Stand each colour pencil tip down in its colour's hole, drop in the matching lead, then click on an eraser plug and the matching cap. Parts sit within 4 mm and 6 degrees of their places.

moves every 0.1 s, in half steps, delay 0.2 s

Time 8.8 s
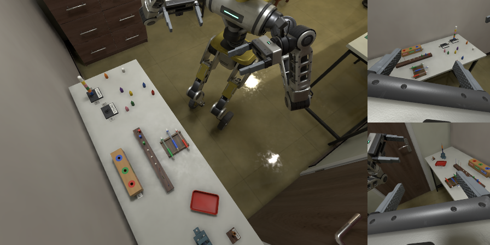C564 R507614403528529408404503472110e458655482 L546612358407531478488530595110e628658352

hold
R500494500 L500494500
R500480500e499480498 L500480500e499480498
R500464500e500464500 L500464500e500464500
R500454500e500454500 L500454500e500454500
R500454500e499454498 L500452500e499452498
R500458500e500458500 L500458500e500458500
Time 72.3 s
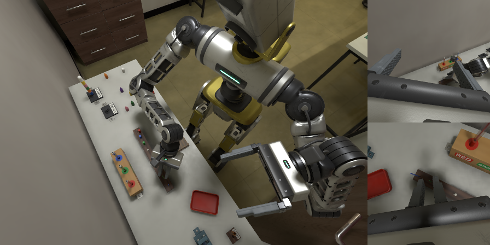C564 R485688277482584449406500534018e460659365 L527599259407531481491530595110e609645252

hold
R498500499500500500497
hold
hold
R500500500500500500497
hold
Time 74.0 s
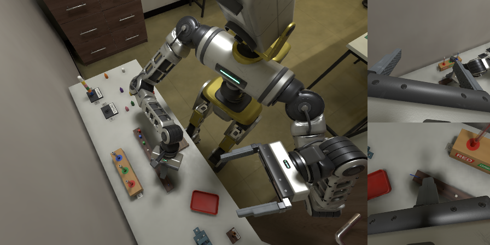C564 R485689276482584449406500534000e460659365 L527599260407531481491530595110e609645252

R499450502500502500500
R498438503501506498500
R485418506500508500500e475454476
R471406511500510500500e459430481
R451408521500510500500e452426501
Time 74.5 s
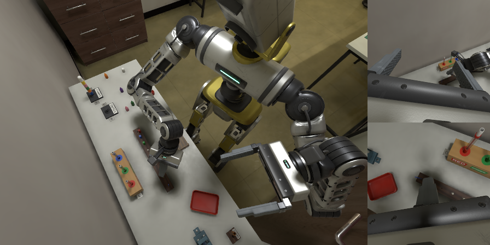C564 R483674277480584450407500537000e457653361 L527599259407531481491530595110e609645252

R434420530500510500500e456442521
R418440538500510500500
R408456541500510500500
R406474541500512500500
R410484539500512500500
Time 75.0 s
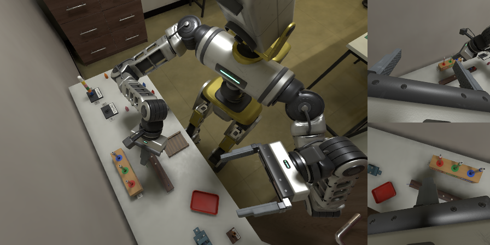C564 R462654286475584452411500547000e445639368 L527599260407531481491530595110e609645252

R428494531502510501500
R453496522500508503500
R477498510499506502500
hold
hold
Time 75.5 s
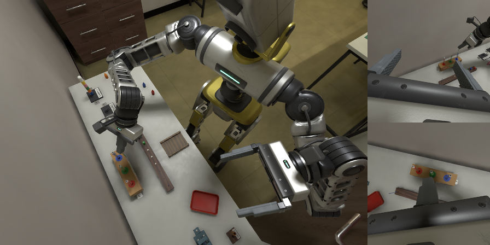C564 R449652293471584454415500553000e441636379 L527599260407531481491530595110e609645252

hold
R493502487
R484504472
R478506463
R477506465
R484508475
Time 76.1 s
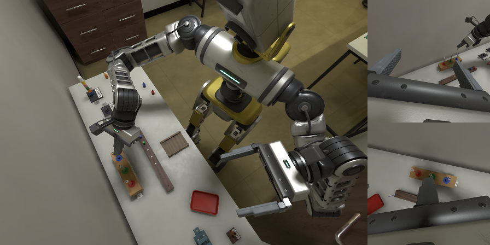C564 R446653288471584454415500553000e442636376 L527599259407531481491530595110e609645252

R493510487
R498506496500500500500
hold
hold
R500508500
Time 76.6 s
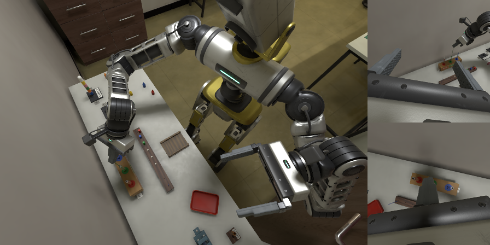C564 R443655284471584454415500553000e443636374 L527599260407531481491530595110e609645252

R499518502
R500534503
R502548501497500500500
R500558500
R500562500
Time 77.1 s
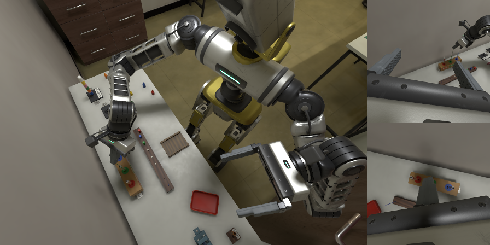C564 R443661284471583453415500553000e443640376 L527599260407531481491530595110e609645252

R500554500499500502500
R500542500497500500500
R500522500
hold
R500500500
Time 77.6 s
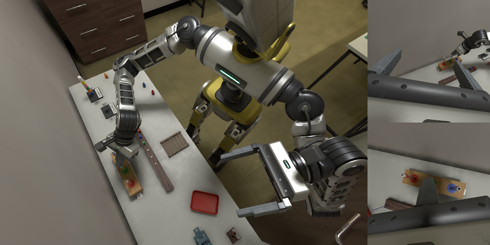C564 R443674284470583452415501553000e445645379 L527599260407531481491530595110e609645252

hold
R500500500500500500522
hold
hold
hold
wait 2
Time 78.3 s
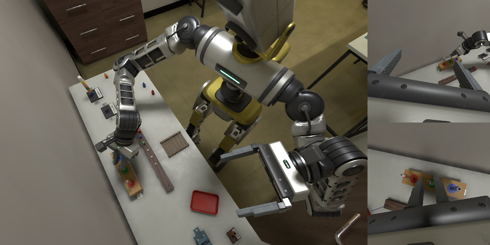C564 R443674284470583452415501553022e445645380 L527599260407531481491530595110e609645252

R508488509
R523478520
R551480532500496500500
R578492533502492501500
R597508509502488501500
R605520478501488498500
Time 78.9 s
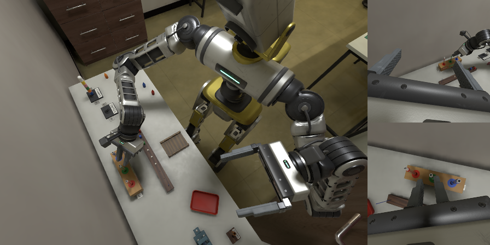C564 R454670290471583451414500551022e445645382 L527599260407531481491530595110e609645252

R603526458501488498500
R601526451503488500500
R597526449503488500500
R591522451500488500500
R568518464500488500500
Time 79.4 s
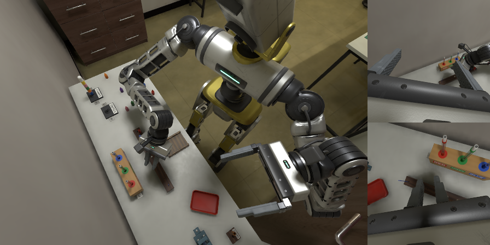C564 R478676281477583450409500542022e454652364 L527599260407531481491530595110e609645252

R545512477500490500500
R521506489500494500500
hold
R500500500
hold
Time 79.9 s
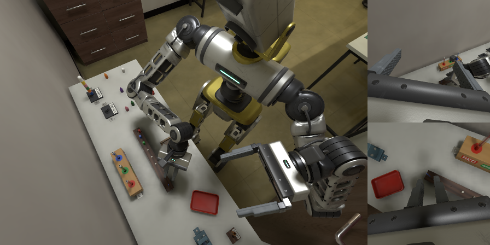C564 R492679274481583448406499534022e460653357 L527599260407531481491530595110e609645252

R500500500501500498497
R498510496501500498496
R494520488
R493530482
R493534480
R495532481
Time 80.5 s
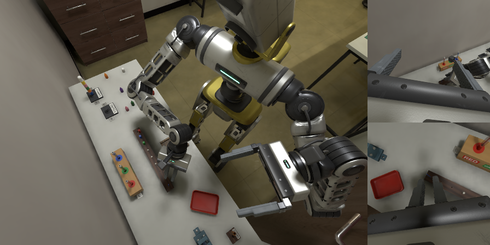C564 R491682273481584449406500534018e460654357 L527599260407531481491530595110e609645252

R495524486
R498512493
R498504496
hold
R500500500
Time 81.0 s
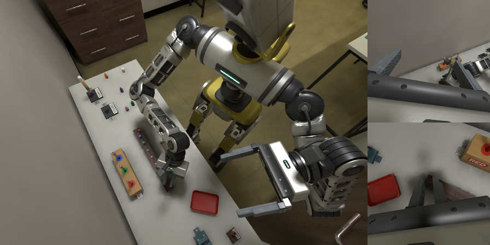C564 R490688269481584449406500534018e462655357 L527599260407531481491530595110e609645252

R500500500498498499497
hold
R499500502500500500497
hold
R500500500500500500497
